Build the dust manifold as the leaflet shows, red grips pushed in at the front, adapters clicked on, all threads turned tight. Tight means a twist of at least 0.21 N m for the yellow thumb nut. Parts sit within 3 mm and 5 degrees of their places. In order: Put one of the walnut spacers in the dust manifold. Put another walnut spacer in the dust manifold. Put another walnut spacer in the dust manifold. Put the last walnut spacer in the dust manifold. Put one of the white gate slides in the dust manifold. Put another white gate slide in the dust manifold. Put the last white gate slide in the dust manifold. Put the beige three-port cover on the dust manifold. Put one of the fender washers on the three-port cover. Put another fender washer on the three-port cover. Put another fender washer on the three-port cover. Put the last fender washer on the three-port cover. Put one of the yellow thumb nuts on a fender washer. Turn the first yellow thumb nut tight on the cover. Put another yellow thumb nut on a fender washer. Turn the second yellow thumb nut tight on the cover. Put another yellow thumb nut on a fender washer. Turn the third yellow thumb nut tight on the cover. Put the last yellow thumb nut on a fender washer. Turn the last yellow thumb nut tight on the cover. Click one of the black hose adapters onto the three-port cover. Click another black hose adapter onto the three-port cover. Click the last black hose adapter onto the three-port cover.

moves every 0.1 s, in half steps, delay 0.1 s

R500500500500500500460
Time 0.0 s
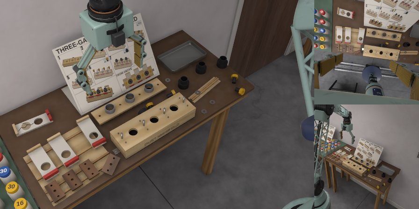C550 R467683429500600500579500561176e558552368

R499508498500504500460
R497520492499508503460
R495542485498516505460
R495564479494524508460
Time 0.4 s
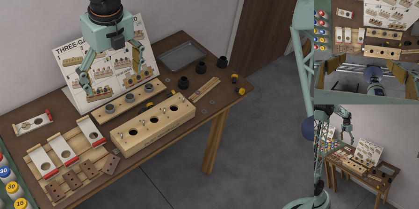C550 R467688427498600499583502556145e557553369

R493582473493530511460
R491588469493532511460
R490588465491534511460
R491590467491534511460
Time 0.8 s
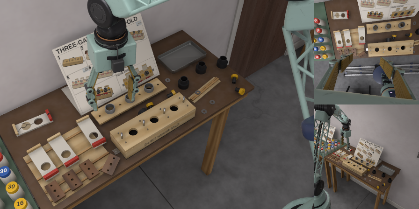C550 R465706421491600495593510534097e553555371

R493592468489534512460
R491590467489534512500
R491590467489534512500
R491590467489534510500
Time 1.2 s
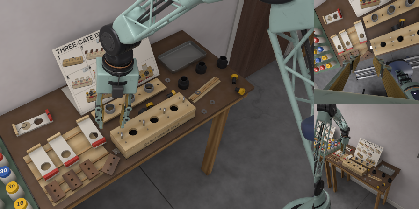C550 R463726414483598491598518509057e547560375

R491590467487534511500
R489592468484534510500
R491588469484534510500
R492582471486532509500
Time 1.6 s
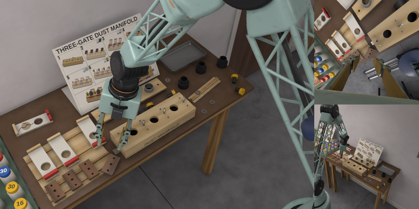C550 R461746407474596487596523482057e538567381

R494566477490524508500
R497546484491516505500
R499524492495510504500
hold
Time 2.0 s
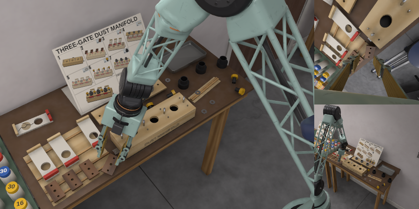C550 R460757403469594485591525467057e532573385

R497500499
hold
hold
hold
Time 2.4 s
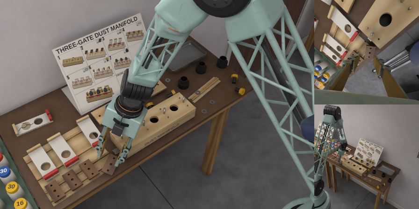C550 R460757403469594485591525467057e532573385

R502512499
R501526497
R501542497501498502500
R501548497
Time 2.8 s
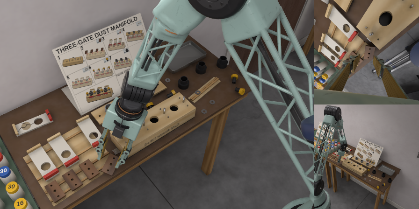C550 R460762403469594485591525468057e529576387

R502542499
R500526500
R502510499
R500504500502500499500
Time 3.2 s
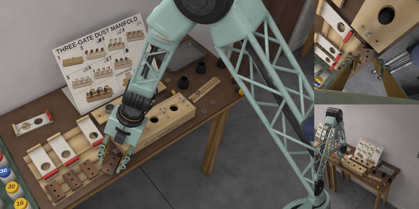C550 R460768403468594485591526468057e525580390

R500500500
R500500500500500500477
hold
hold
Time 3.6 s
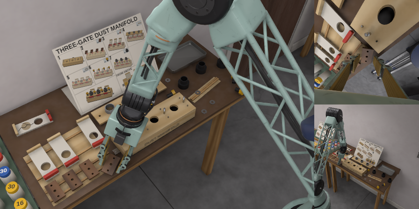C550 R460768403468594485591526468053e525580390

hold
hold
hold
R500498500
R500490500
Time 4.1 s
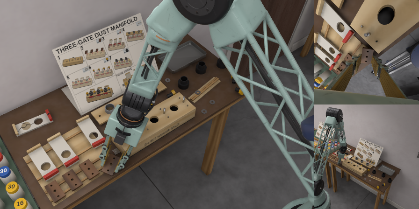C550 R460768403468594485591526468043e525580390

R500478500
R500458500
R500442500
R502424499
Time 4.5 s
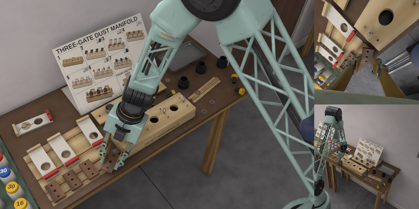C550 R460760403468594485591526468043e530574386

R505416502499498498500
R517422518501492496500
R533438535500486494500
R553466556500478489500
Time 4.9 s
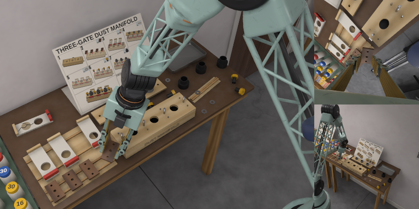C550 R464743406470594485593525473043e541565382

R570488569502472487500
R578500579501470485500
R581500582501468485500
R581502582500466483500
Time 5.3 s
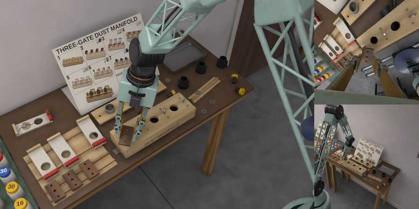C550 R479741422481596480598518494043e548566391

R583504579500466483500
R581504580499466484500
R581502582499466484500
R581502582497466484500
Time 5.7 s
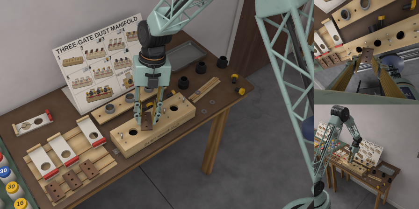C550 R496741439496597475598509518043e551570402

R581502580495466485500
R581502580495466487500
R581504580495466487500
R581502580493468486500
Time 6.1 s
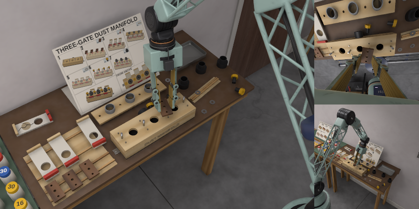C550 R514741456509595471591504541043e555575414

R579504576491468486500
R567510566492472488500
R551514550495478491500
R529516528497486492500
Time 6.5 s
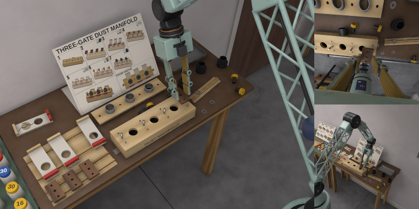C550 R528742470520592468582502557043e557583425

R512516511
R503510501
R500504500502498499500
hold
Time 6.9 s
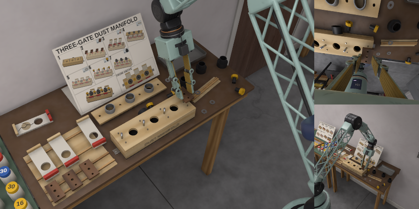C550 R529744472524592469580500560043e555585426

hold
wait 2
R499502498
R499504498
R499508498
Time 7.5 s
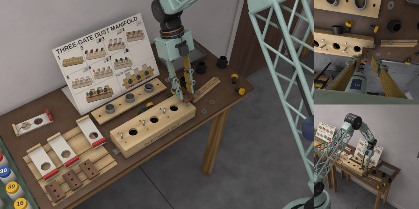C550 R529744472523592469580500560043e555585426

R502512499500498500500
R502520499
R500530500
R500536500
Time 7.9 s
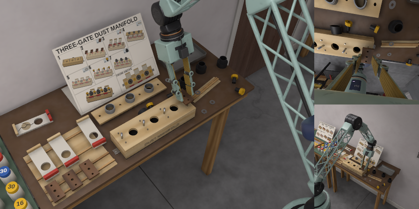C550 R530749472524592469579500561043e554587428

R500536500
R500524500
R500514500
R500504500
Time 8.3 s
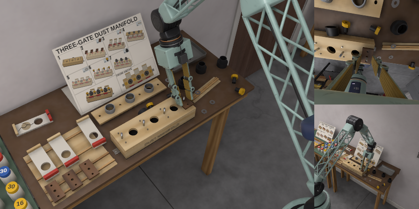C550 R530754472524592469579500561043e553590430

hold
hold
R500502500500500500511
hold
hold
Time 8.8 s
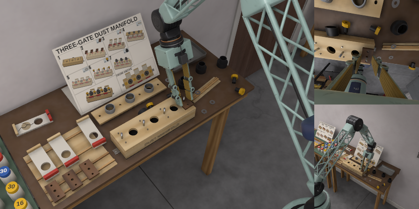C550 R530754472524592469579500561048e553590430

hold
hold
hold
R500494500
R500486500
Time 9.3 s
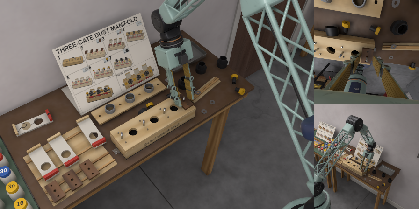C550 R530754472524592469579500561054e553590430

R497468499
R492448494
R476442481503500501503
R456454464506500504500
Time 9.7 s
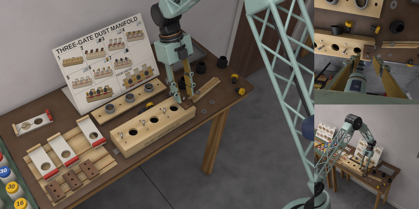C550 R527745470523593470579500561054e554584425

R437476448506500504500
R423490438506500504500
R415500432506500506500
R412500431507500508500
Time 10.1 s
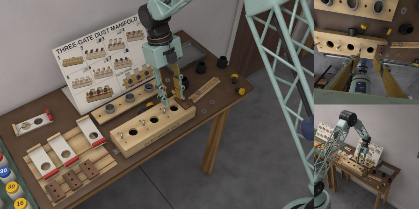C550 R512741457520595475579499561057e548578413

R414500430507500508500
R414500430508500510500
R414500430508500510500
R414500430508500510500
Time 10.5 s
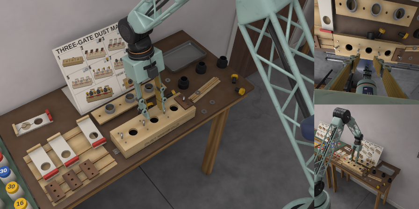C550 R494741442516597482579498561057e540575401

R412502431506500511500
R414502430506500511500
R412502431506500511500
R412502431508500510500
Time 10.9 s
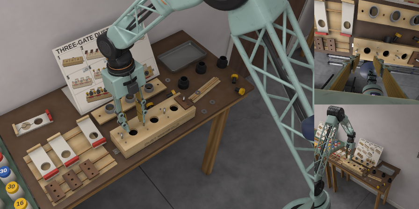C550 R475742428511599488579499562057e533574389

R415500432508500510500
R414500430506500511500
R412500431506500511500
R412502431508498510500
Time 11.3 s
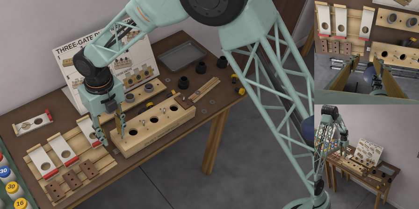C550 R457742413506600494578499562057e525574378

R418508433508498510500
R425518441505500509500
R443536456503500508500
R465558472502500506500
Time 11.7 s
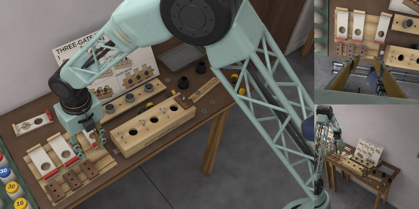C550 R441746400502600500578498562057e517578369

R483564487
R494556496499500504500
R501534502
hold
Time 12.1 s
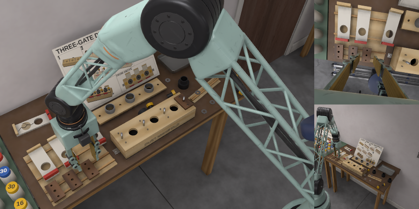C550 R439757398501600500578499563057e510583370

R501502502
hold
hold
R498512501
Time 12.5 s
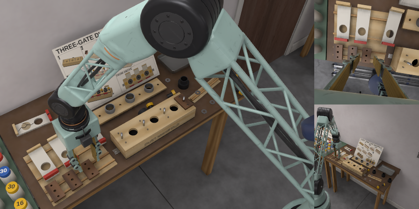C550 R439757399500600500578500563057e511583370

R498524501
R496542499
R497548499
R497544499
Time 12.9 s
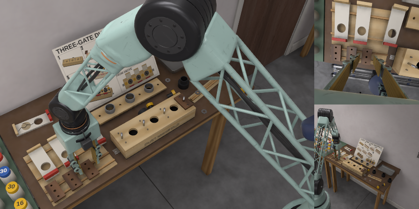C550 R439765398500600500578500563057e506588372

R500528500
R502510499
hold
hold
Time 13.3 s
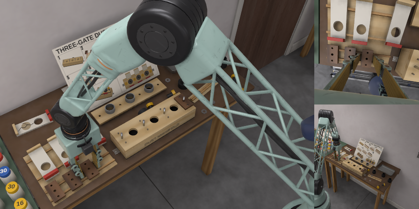C550 R439769398500600500578500563057e505590372

R500500500501500502477
hold
R500500500500500500500
hold
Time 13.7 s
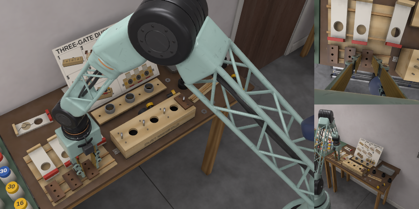C550 R439769398499600500578500563043e505590372

hold
hold
R500498500
R500492500
R500480500
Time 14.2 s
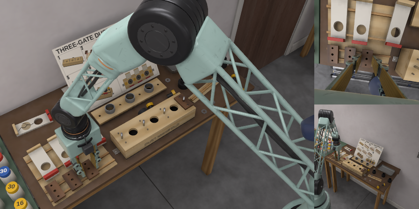C550 R439768398500600500578500563043e505589372

R500462500
R500444500
R500426500
R503418503
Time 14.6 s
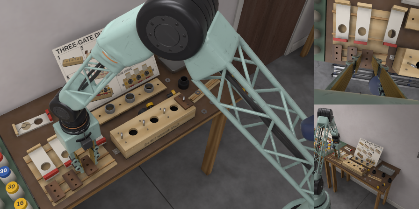C550 R439757398499600501578501563043e511583370

R515422512
R529436524
R550460542
R568482557
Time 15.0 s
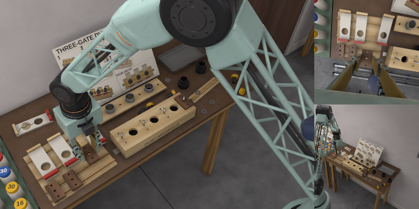C550 R445743403499600501578500563043e521574370

R580496565499502498500
R583498569
R585500568501502497500
R583502569
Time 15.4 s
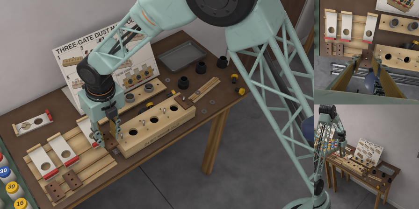C550 R462743418498600499579502562043e531570378

R583500569
R583500569
R585502568
R585502568502502495500
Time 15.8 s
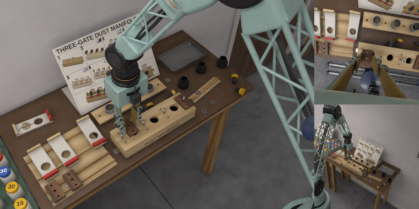C550 R480743432498600499579502562043e541567387

R583500569
R583500569501502497500
R583500569
R581504567503502497500
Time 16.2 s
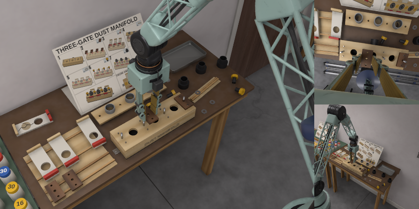C550 R498743447498600499580502561043e551566395

R566508555
R550514540
R529514522
R511514509
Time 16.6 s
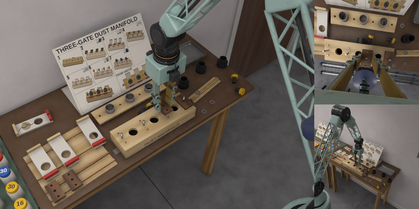C550 R509745456499600499580501560043e556567401

hold
hold
hold
R501500502
